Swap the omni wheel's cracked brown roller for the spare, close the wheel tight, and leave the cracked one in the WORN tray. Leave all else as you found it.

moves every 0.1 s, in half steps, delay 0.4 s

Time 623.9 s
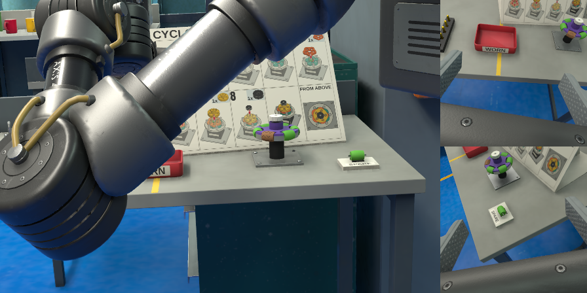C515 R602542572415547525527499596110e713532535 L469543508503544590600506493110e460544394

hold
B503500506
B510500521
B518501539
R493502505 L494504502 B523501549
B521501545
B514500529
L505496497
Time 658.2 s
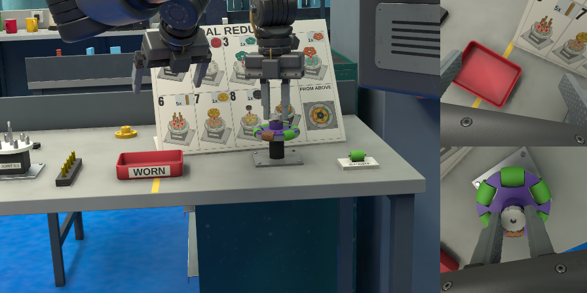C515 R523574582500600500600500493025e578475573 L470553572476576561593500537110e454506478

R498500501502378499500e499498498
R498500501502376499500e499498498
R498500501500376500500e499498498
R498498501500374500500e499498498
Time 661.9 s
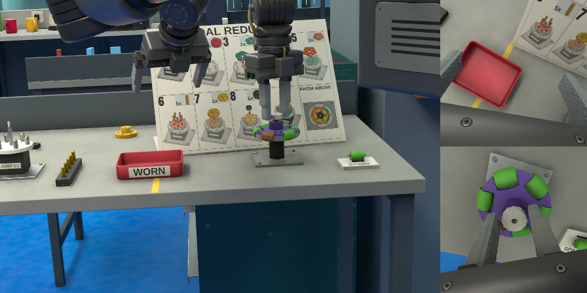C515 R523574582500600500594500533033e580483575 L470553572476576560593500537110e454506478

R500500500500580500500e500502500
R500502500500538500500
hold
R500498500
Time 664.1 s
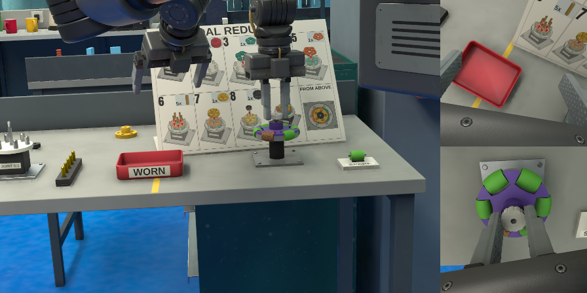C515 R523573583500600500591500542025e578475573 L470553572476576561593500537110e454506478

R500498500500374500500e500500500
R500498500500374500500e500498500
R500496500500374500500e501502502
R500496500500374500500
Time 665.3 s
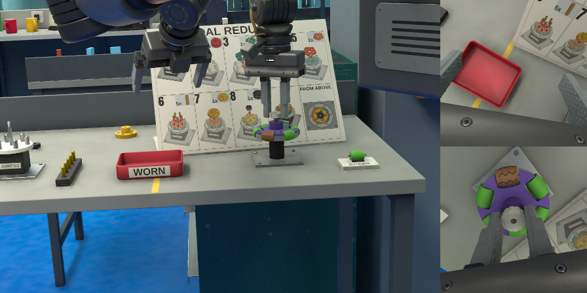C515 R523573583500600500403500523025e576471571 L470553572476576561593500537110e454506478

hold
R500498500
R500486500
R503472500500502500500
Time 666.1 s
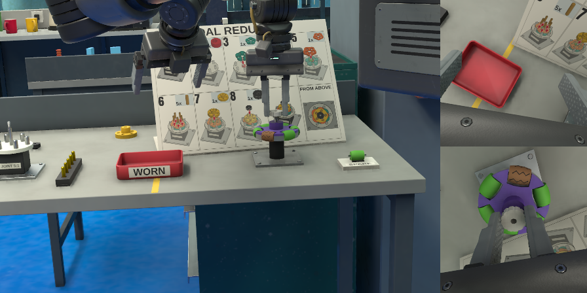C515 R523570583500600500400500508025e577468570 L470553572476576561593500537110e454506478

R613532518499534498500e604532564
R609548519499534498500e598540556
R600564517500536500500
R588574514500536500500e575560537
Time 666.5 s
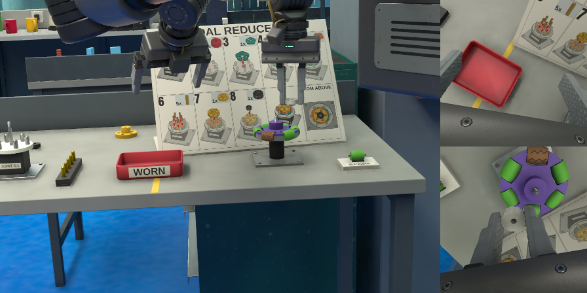C515 R536567585500600500404500527025e590465578 L470553572476576561593500537110e454506478

R571580511500536500500e563574531
R552578508500534500500
R531568505500534500500
R514554502500532500500
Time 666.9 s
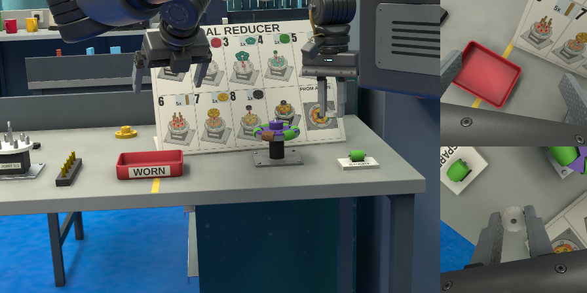C515 R556578588500600500412500548025e607474588 L470553572476576561593500537110e454506478

R503534500500522500500
R502522499502510499500
hold
R502504499500500500500
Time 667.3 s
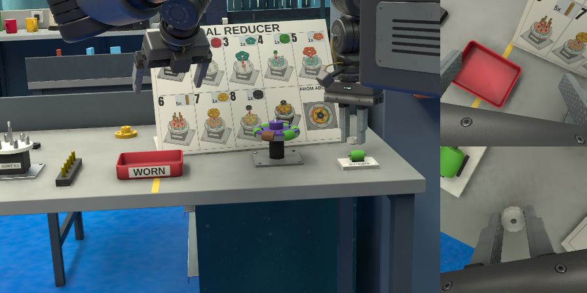C515 R563591589500600500425500567025e612485590 L470553572476576560593500537110e454506478

hold
hold
R500502500500500500512 L500500500500500500460
L500500500500500500460
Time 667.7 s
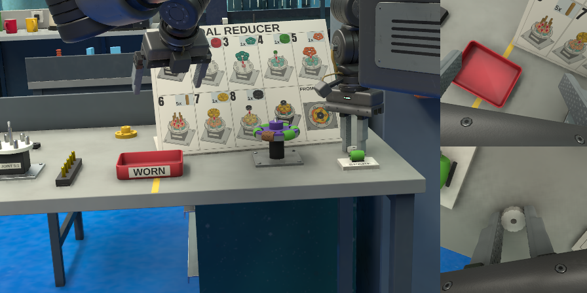C515 R563594589500600500429500570025e612488590 L470553572476576561593500537110e454506478

L500500500500500500460
L500500500500500500460
L500500500500500500460
L502500499500500500461
hold
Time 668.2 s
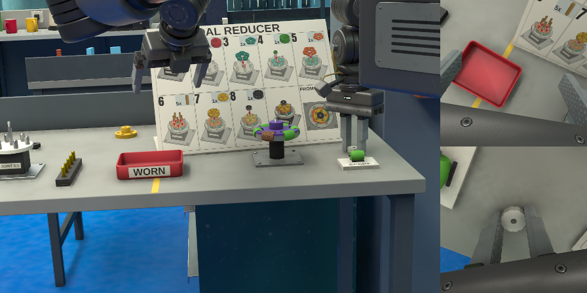C515 R563594589500600500429500570035e612488590 L470553572476576561593500537099e454506478

hold
R500498500
hold
R500498500500522500500
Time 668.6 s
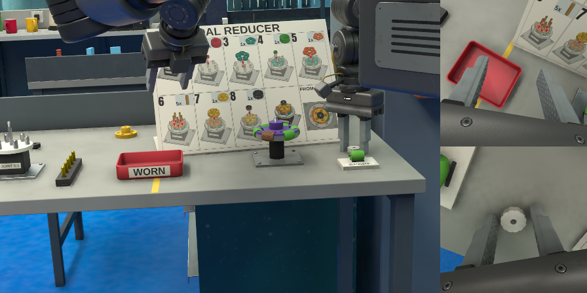C515 R563595589500600500429500570037e612488590 L470553572476576561593500537041e454506478

R500500500500564500500 L500498500
R500500500500600500500
R500500500500614500500
R502500499500616500500 L500500500
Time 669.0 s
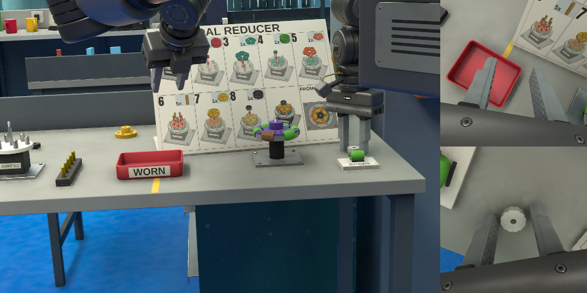C515 R563594589500600500431500572037e612488590 L470553572476576561593500537038e454506478

R502500499500618500500
R500500500500618500500
R500500500502618499500e507518500
R500496500502594499500 L508500501500502500500
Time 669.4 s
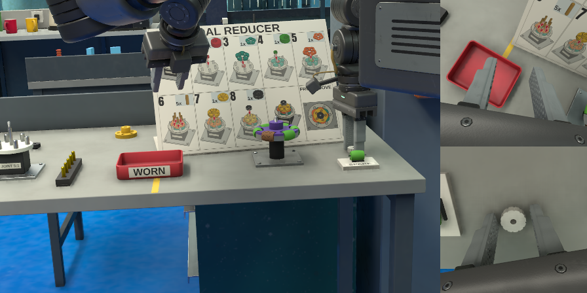C515 R563594589500600500492500600037e615492591 L470553572476576561593500537038e454506478

R500486500500554500500 L526500506500508500500
R497474500504524502500 L548500513500514500500
R498466501512520506500 L568504516500518500500
R498460497517528507500 L584506519500518500500
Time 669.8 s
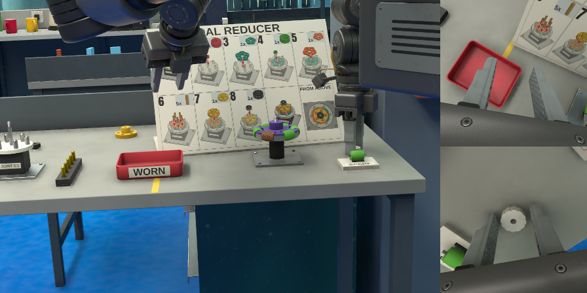C515 R563594589500600500562500579037e616496591 L470553572476576561593500536038e454506478

R499456488519532509500 L599508523503518500500
R496456473519532509500e493466500 L606510526503516500500
R494458460520532511500e475452496 L609516526500516500500
R492464447521534509500e448442488 L609518526500518500500
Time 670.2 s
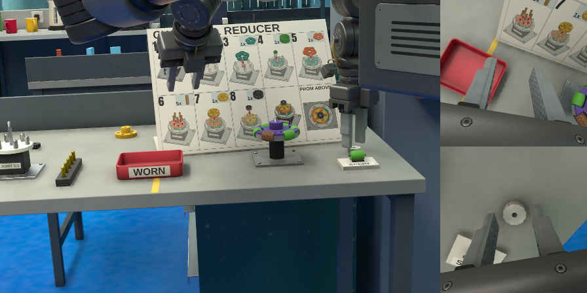C515 R563588589498600506575498566037e619494592 L482554575483576563596500527038e457507482

R493474441519534509500e434448483 L605524524500518500500
R495484440519534509500e416456474 L598528521502518499500
R494492443519534509500e401460464 L590532520502516499500
R496502449520534508500e390472455 L570540517500514500500
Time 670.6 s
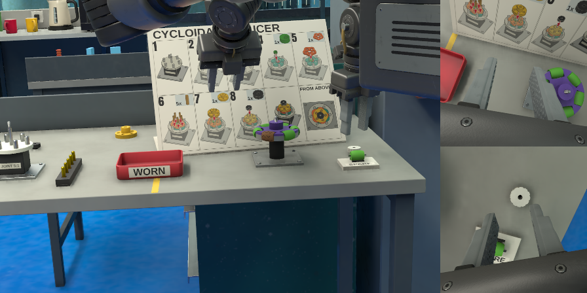C515 R562580583494598520587495548037e615485591 L502556580489576565599500516038e466510491

R496508456520534508500e386480446 L547542511
R497514468519534509500e393488441 L523534506
R499518481519534509500e408500445 L511518502
R499516491515528507500e434512458
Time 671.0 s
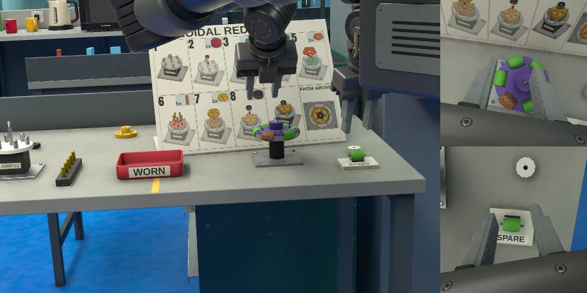C515 R561579572494594534596496528037e598478585 L519563584497575566600500505038e475514497

Re464512477
R502504499504506502500 L500500500
hold
R500500500500500500500
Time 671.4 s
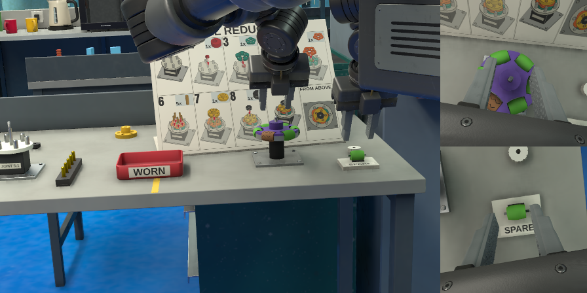C515 R560582567497589546600499507037e580478575 L523567584497575566600500504038e477517497

hold
hold
hold
hold
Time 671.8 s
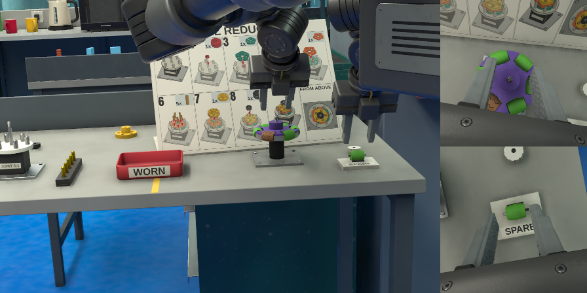C515 R561582567498588547600500504037e578478574 L523567585497575566600500504038e477517497

hold
L499500498
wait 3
L500510500
L501522502
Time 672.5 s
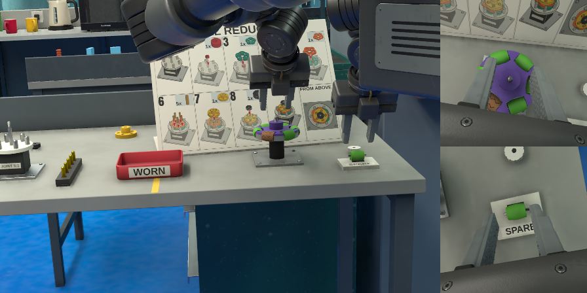C515 R560582567498588547600500504037e578478574 L522567584497575566600500504038e477517497

L501534502
L501536502
L502534499
L502526499
L500514500
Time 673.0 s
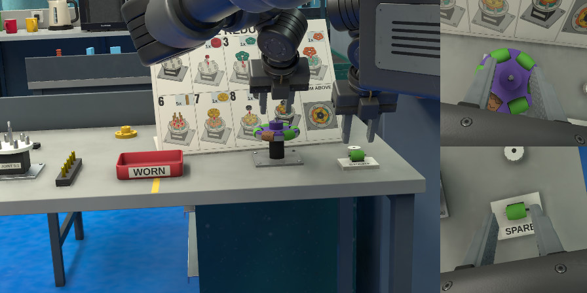C515 R560582567498588547600500504037e578478574 L523571585497575566600500504038e477519496

hold
hold
hold
L500500500500500500480
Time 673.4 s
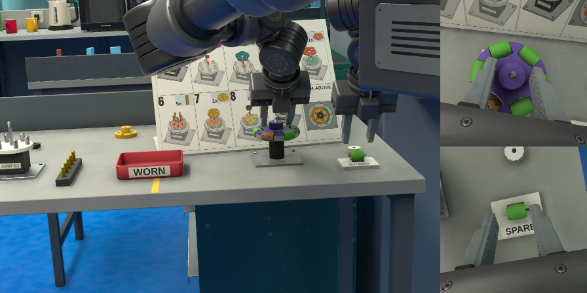C515 R560582567498588547600500504037e578478574 L523576585497575566600500504038e478521496

hold
hold
hold
hold
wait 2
